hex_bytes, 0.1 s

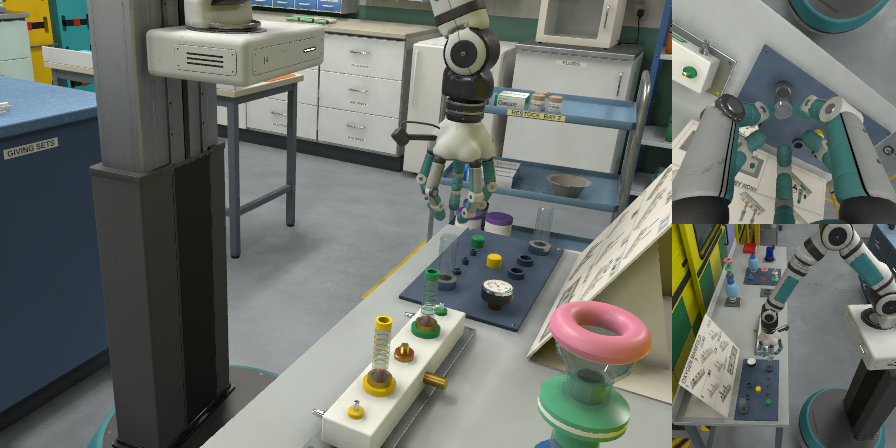R 208 372 1007, -1 100 0, 77 0 64, 43, tips 0 -30 147, 28 -9 147, 17 24 147, -17 24 147, -28 -9 147. Base. Camera 515, 2 38 93, 100 -4 0

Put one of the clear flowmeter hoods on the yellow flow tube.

7F78088E5800800800BA2800800800800800800800800800800800800800800800800800800
